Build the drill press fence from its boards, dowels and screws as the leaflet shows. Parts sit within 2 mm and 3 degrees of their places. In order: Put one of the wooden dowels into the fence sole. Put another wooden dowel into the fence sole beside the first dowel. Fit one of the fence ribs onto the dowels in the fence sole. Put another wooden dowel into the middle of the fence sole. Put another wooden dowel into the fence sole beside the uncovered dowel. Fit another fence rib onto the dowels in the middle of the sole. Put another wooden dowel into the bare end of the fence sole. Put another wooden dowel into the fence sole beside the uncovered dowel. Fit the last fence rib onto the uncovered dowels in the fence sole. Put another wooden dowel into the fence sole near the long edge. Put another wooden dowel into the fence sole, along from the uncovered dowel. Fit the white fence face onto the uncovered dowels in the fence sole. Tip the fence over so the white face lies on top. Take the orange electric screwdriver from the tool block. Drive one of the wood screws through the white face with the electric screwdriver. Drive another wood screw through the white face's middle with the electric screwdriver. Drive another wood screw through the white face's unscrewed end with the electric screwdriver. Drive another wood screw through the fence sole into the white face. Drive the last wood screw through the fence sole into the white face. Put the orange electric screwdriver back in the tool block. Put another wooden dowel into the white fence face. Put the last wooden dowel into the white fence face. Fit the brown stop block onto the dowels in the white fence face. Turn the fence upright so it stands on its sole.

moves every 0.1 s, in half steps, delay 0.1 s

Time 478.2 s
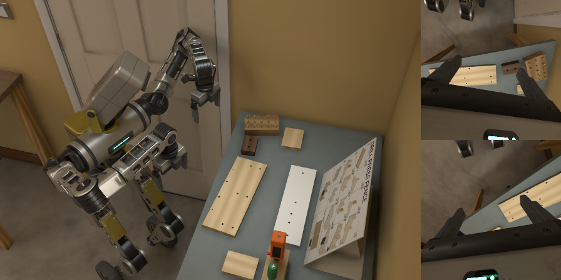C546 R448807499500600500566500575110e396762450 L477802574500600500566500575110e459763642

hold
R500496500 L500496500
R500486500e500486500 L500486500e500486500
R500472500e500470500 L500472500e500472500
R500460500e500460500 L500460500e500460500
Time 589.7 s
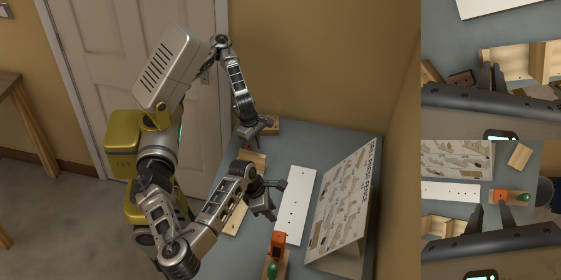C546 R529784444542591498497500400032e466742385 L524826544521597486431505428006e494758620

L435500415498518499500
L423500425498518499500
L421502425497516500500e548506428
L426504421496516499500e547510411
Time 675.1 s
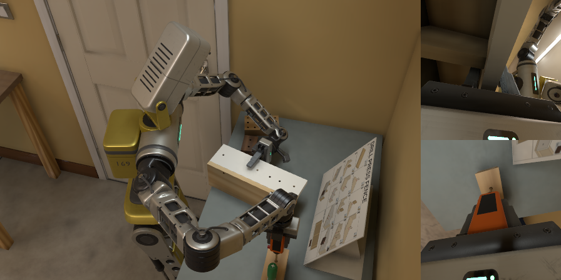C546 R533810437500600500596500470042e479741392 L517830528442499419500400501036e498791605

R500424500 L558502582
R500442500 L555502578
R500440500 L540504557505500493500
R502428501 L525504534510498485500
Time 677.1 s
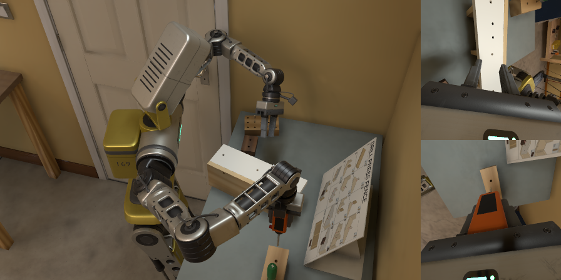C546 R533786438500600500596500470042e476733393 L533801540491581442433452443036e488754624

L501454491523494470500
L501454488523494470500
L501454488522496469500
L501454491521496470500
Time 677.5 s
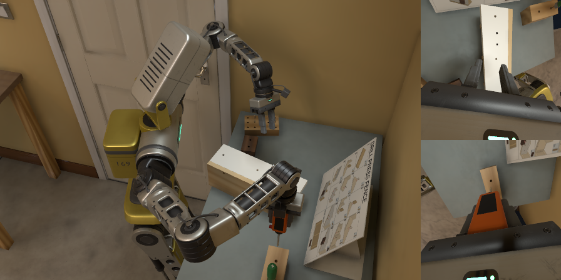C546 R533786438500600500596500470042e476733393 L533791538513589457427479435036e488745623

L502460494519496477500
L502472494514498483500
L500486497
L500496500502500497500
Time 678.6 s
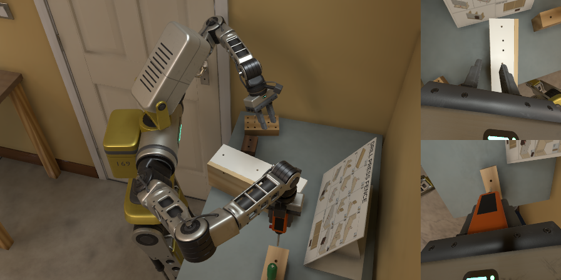C546 R533786438500600500596500470042e476733393 L533784537529591469427500432036e489737620

hold
hold
B497500504
B487500515
B472499530
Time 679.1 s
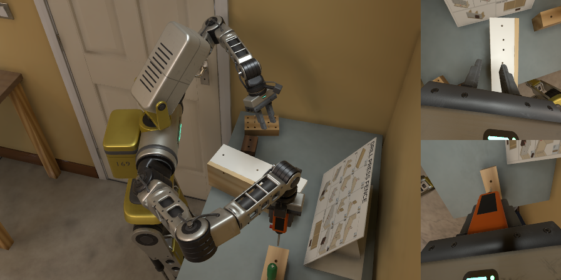C546 R533786439499600500596501472042e477733394 L532784539529591469428499430036e485737621

B458498545
R493494503 L493496503 B447498557
L496498502 B441497564
B439496566
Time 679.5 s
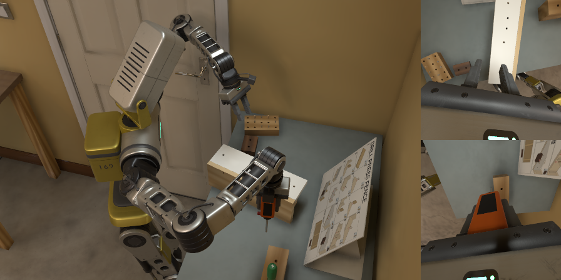C546 R524786453500600500599500485042e474733400 L509784552533591473438500422036e458738626

R500498500 B442496564
R501498498 B448497558
B458498548
B470499534
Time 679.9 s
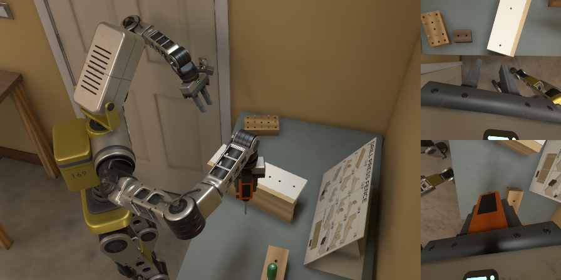C546 R506786471500600500600500505042e469733410 L472784564538590480455500411036e402738627

R504500498 B485500517
R504500498 L506502499 B500500509
R504500498 L506502499499500502500 B516500516
R503500502 B530501532
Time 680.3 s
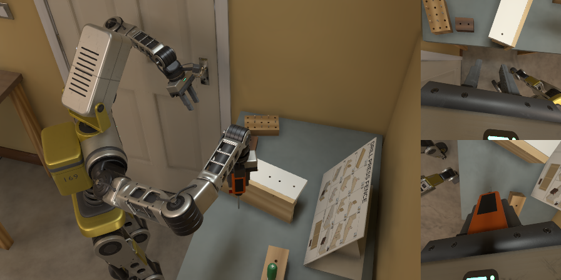C546 R505786475500600500600500509042e468733412 L467784566539590482458500409036e394738626

B543502548
B552503560
R502500504 L502502504 B558503567
B560504570
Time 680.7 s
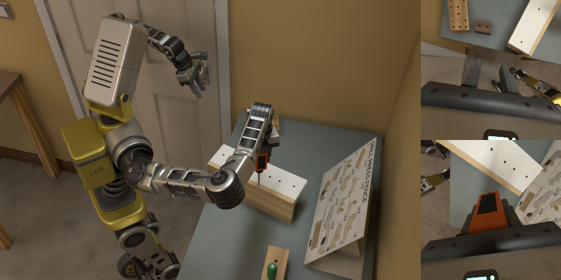C546 R525786502500600500597500524042e494733430 L474784587541590488473499404036e393738634

B558504568
L497500500 B552503561
B542502550
B530502536
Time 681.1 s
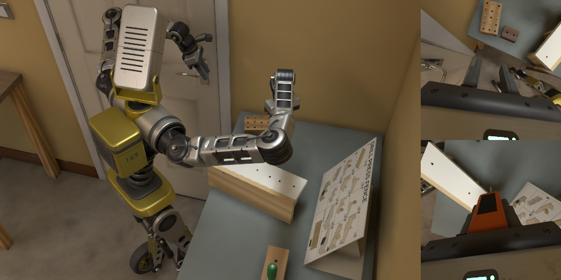C546 R545786540500600500591501542042e529733465 L478784614542591495492499400036e389738644

B517501519
R496494495 L498498496
hold
R499496494
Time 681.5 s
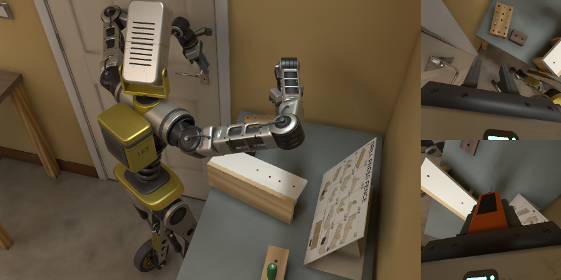C546 R548786550500600500589500546042e539733479 L478784620542591498496499400036e387738648

hold
hold
hold
hold
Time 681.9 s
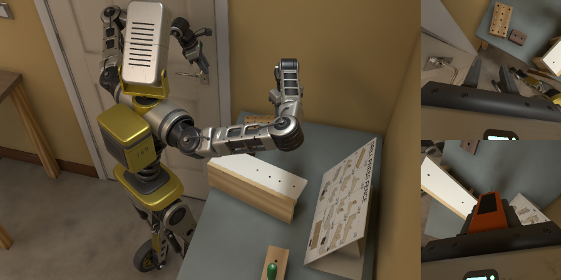C546 R548786550500600500589500546042e539733478 L478784620542591498496499400036e387738648

R493502520
R486504544
R480508571
R474512589
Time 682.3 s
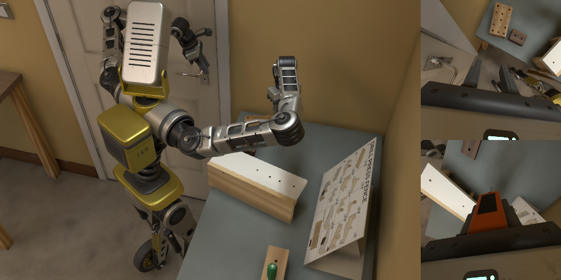C546 R546787556500600500589500546042e539732483 L478784620542591498496499400036e387738648

R473514598
R473514598e492490595
R471514597e487494596
R471516597e484502593
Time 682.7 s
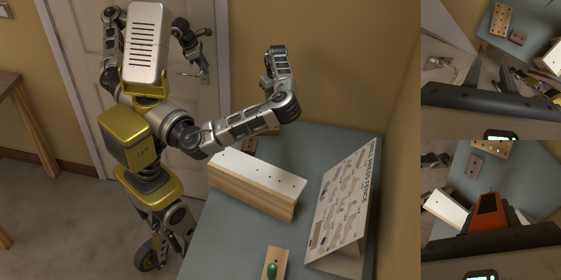C546 R540790577500600499589501546042e539730502 L478784620542591498496499400036e387738648

R473520598e480510596
R475530592503502500500e477518592
R478548577e479526576
R484562557
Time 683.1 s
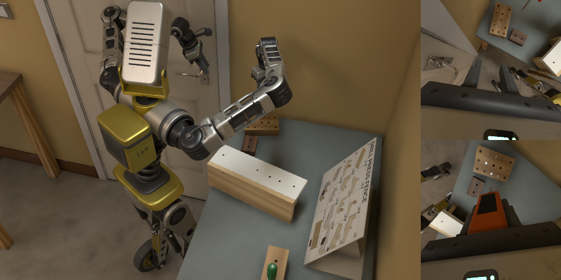C546 R535796597499600500589500546042e535732523 L478784620542591498496499400036e387738648

R494562530
R499552509
R501528498
R501508498
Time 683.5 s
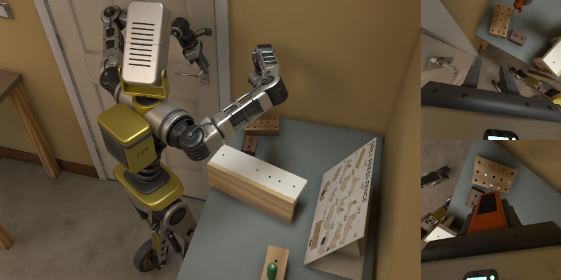C546 R533809603500600501589500546042e533739531 L478784620542591498496499400036e387738648

hold
hold
R502512497
R506524495
R503524495
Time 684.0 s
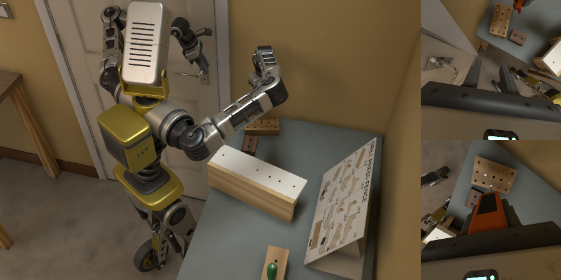C546 R533810602500600501589500546042e534740531 L478784620542590498496499400036e387738648

R501514498
R500506500
hold
R500498500
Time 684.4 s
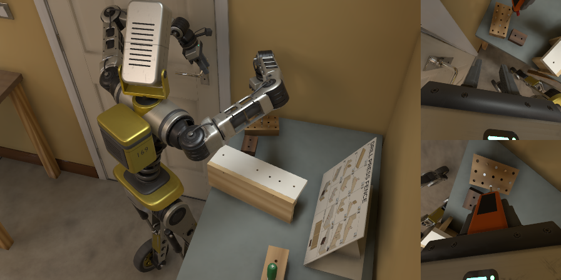C546 R534814602500600501589500546042e534742531 L478784620542591498496499400036e387738648

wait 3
R500498500
R499500502
R499502502
R498504499
R498506499
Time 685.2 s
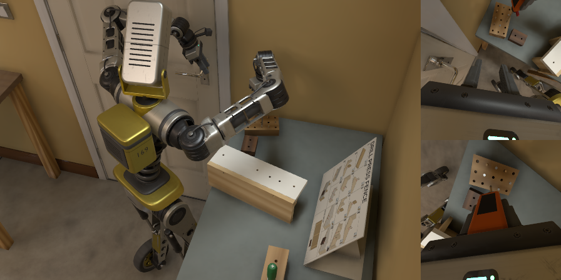C546 R534815602500600501589500546042e534742532 L478784620542591498496499400036e387738648

R500508500
R500510500
R501514498
hold
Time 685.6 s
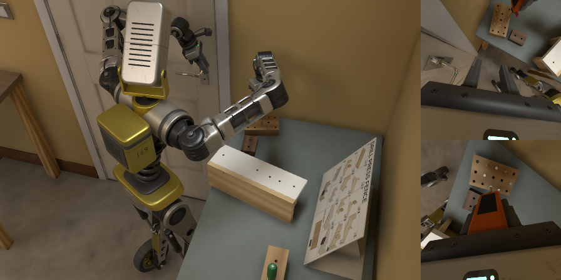C546 R534815602500600501589500546042e534743532 L478784620543590498496499400036e387738648

hold
R501502498
R500494500
R500484500
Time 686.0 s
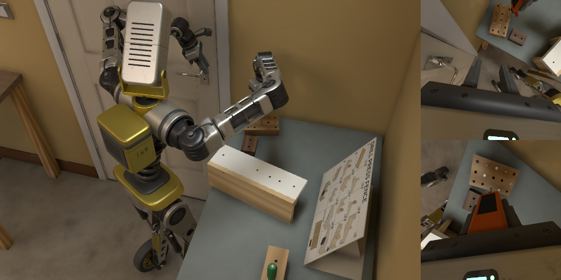C546 R534816602500600501589500546042e535743532 L478784620543590498496499400036e387738648

R499474502
R500466500
R500462500
R500460500
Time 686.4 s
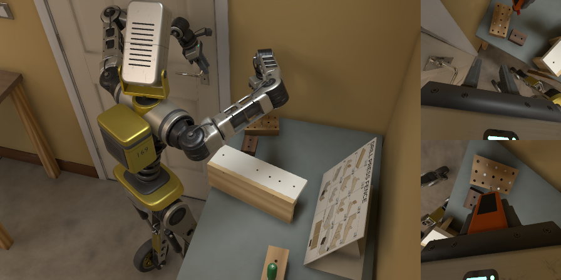C546 R534811602500600501589500546042e534741531 L478784620542591498496499400036e387738648

R500460500
R500474500
R500490500
hold
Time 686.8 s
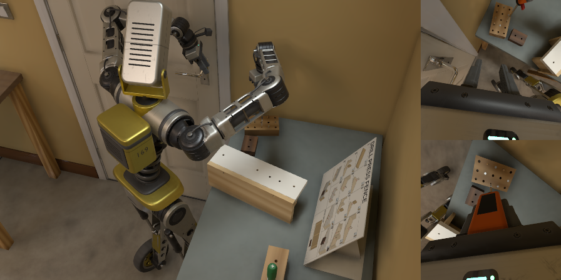C546 R534804602500600501589500546042e534738530 L478784620542590498496499400036e387738648

hold
R500482500
R500466500
R500454500
R499450494
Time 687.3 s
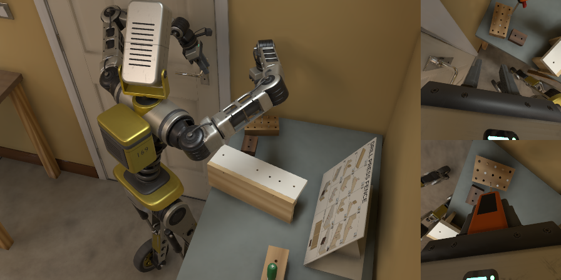C546 R534800602500600501589500546042e533736530 L478784620542591498496499400036e387738648

R502444470e502466470
R505442440e511462442
R507448420e518466422
R506458414
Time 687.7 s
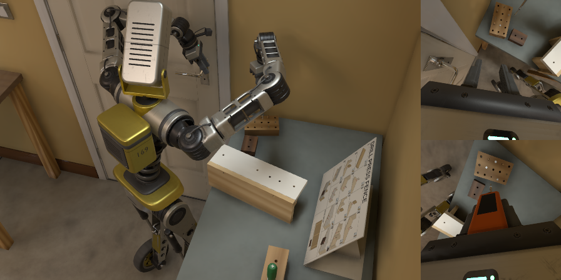C546 R534789594500600501589499546042e535729519 L478784620542590498496499400036e387738648

R506470429
R504478449
R501488474
hold
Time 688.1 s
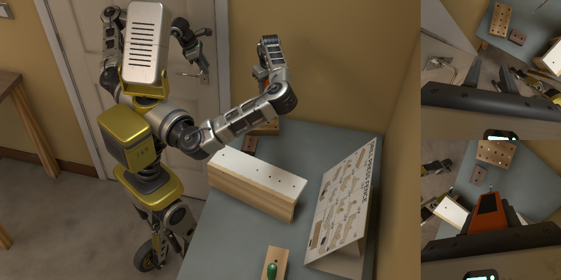C546 R535783581500600501589500546042e537727508 L478784620542591498496499400036e387738648

hold
R500498500
hold
hold
hold
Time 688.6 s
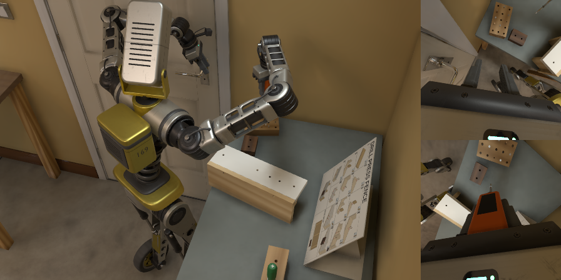C546 R535783580500600501589500546042e537727507 L478784620542591498496499400036e387738648

R500498497
hold
hold
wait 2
R500506500e498506503 L500508500e500508500
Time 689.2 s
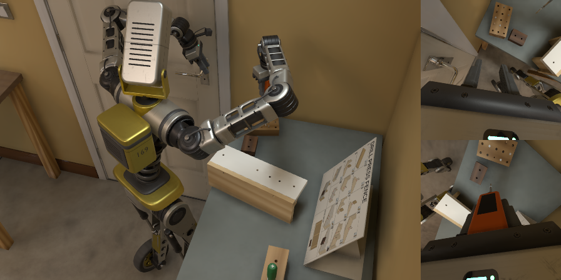C546 R535783579500600501589500546042e537727507 L478784620542591498496499400036e387738648

R500522500e498522503 L500524500e500524500
R500538500e499538502 L500540500e500540500
R500548500e500546503 L500550500e500548500
R500554500e502550501 L500556500e499550502
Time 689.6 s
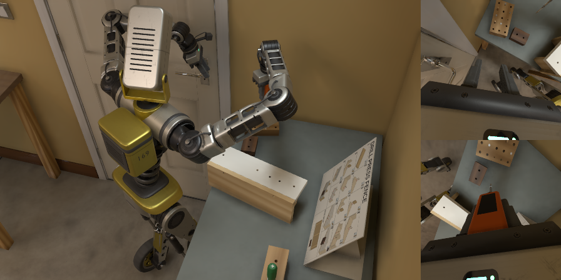C546 R536789579500600501589500546042e537731507 L478790620542591498496499400036e387742648

R500550500e502548501 L500552500e499548502
R500542500e500544500 L500544500e500544500
R500540500e499542502 L498542499e500544500
R498540499e499542502 L498544499e500544500
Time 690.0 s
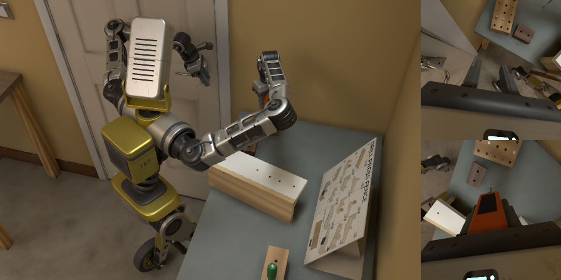C546 R536801579500600501589500546042e537744507 L478802620542591498496499400036e387755648

R498534499e499540502 L500536500e500542500
R500518500e497528500 L500520500e501528498
hold
hold
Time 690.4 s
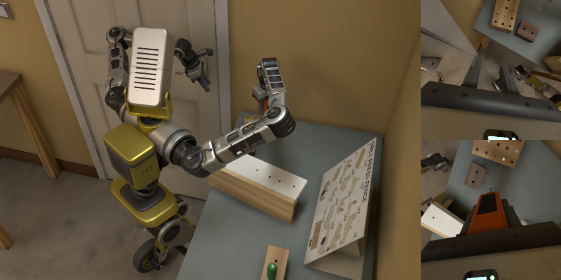C546 R536806579500600501589500546042e537750507 L478807620542591498496499400036e387761648

hold
hold
hold
R486486488
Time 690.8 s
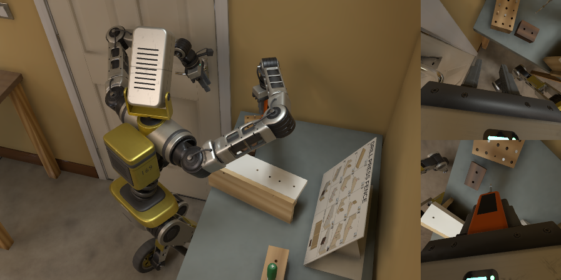C546 R536806579500600501589500546042e537750507 L478807620542591498496499400036e387761648

R471472475
R453454462500498500500
R443444453
R436440448
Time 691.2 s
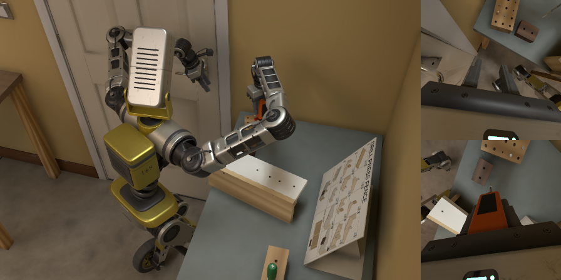C546 R527798572500600501589500546042e536746500 L478807620542591498496499400036e387761648

R435440447
R435438447e480470462
R436438445e478468462
R436440445e476472464
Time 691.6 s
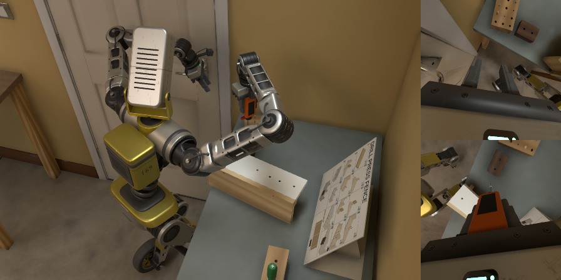C546 R515787562500600501589500546042e533741494 L478807620542591498496499400036e387761648

R435442447e477476467
R433444446e476476468
R431452445e476478468
R438478449e483486471 L500500500
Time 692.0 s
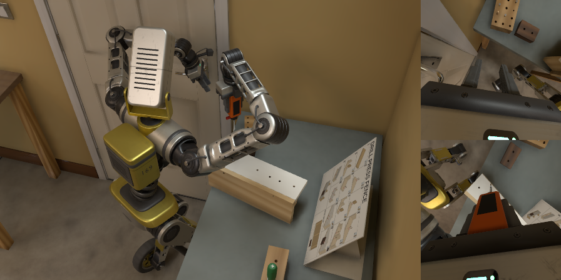C546 R501775551500600501589500546042e528736486 L478807620542591498496499400036e387761648

R448508456499500502500e491496474
R468532475e500504486
R489540492e506510495
R500528500e507508500
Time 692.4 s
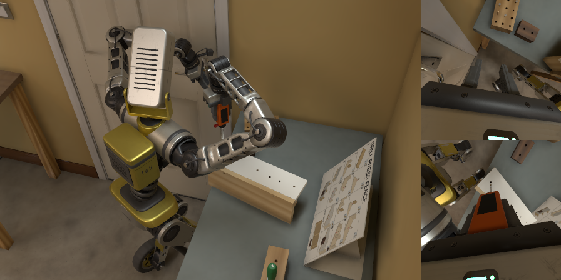C546 R491779543500600500589500546042e526735481 L478807620542591498496499400036e387761648

hold
hold
hold
R498508499
R498518499
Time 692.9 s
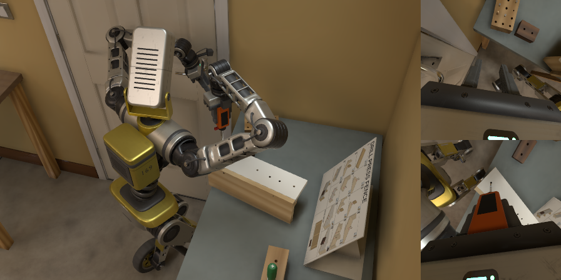C546 R492780543499600500589500546042e527736481 L478807620542590498496499400036e387761648

R500518500
R499512502
R499508502
R500508500
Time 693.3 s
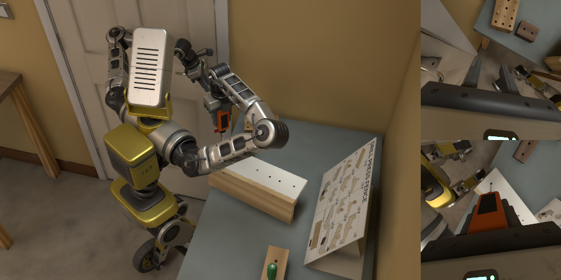C546 R491784543499600500588500547042e528737481 L478807620542591498496499400036e387761648

R500512500
R500514500
R500514500
R500514500
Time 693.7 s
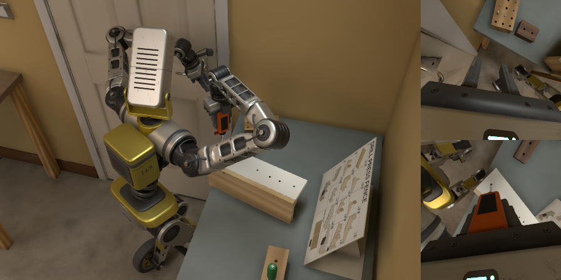C546 R491787543499600500589500547042e528737481 L478807620542591498496499400036e387761648

R500512500
R500510500
R500510500
R498514499
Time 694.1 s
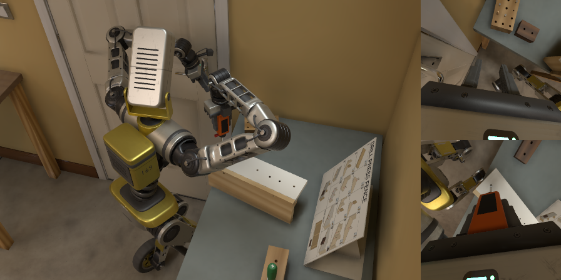C546 R491790543499600501589500546042e529738481 L478807620542591498496499400036e387761648

R501518498
R501522498
R501522498
hold
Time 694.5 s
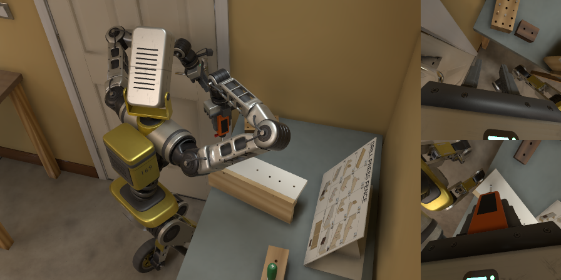C546 R491790543500600501588500547042e529738481 L478807620543590498496499400036e387761648

R501522498
hold
R500522500
R500522500
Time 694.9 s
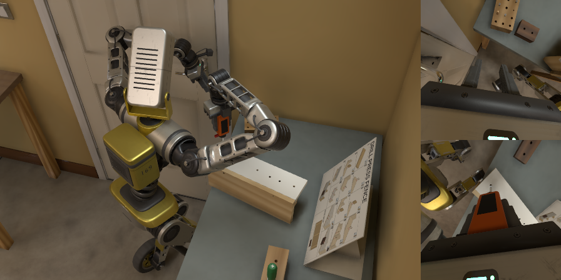C546 R491790543500600501588499547042e529738482 L478807620543590498496499400036e387761648

R500522500
hold
R500522500
Re501502496
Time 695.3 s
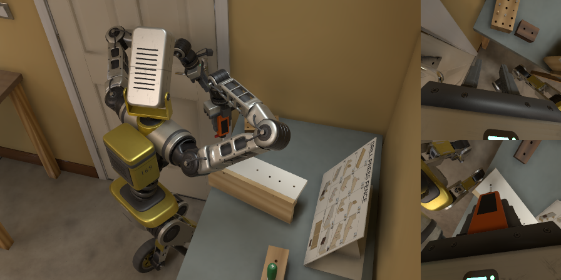C546 R491791543500600500588499547042e529738482 L478807620543590498496499400036e387761648

hold
R500522500
hold
hold
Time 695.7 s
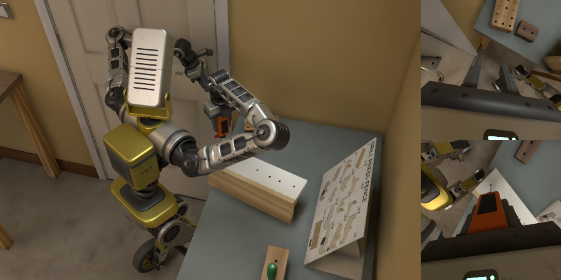C546 R491791543500600500588500547042e529738482 L478807620543590498496499400036e387761648

hold
R500520500
hold
R500520500
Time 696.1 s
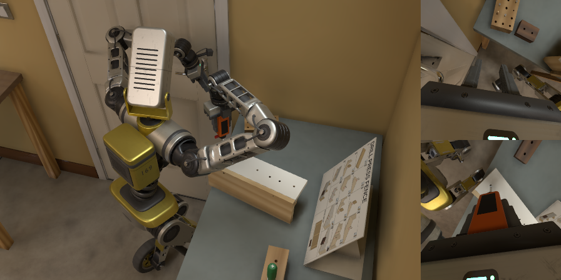C546 R491791543500600500588500547042e529738482 L478807620543590498496499400036e387761648

hold
hold
R501520498
hold
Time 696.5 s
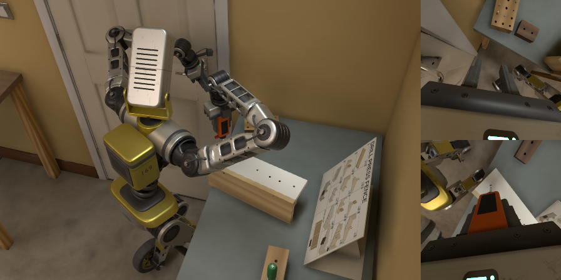C546 R491792543500600500588500547042e529738482 L478807620543590498496499400036e387761648

hold
R500518500
hold
R498518499
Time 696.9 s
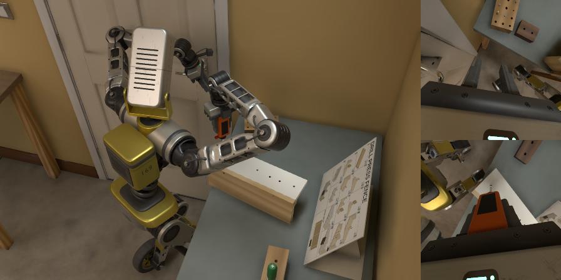C546 R492792543500600500588500547042e529738482 L478807620543590498496499400036e387761648

hold
R500518500
R500518500
hold
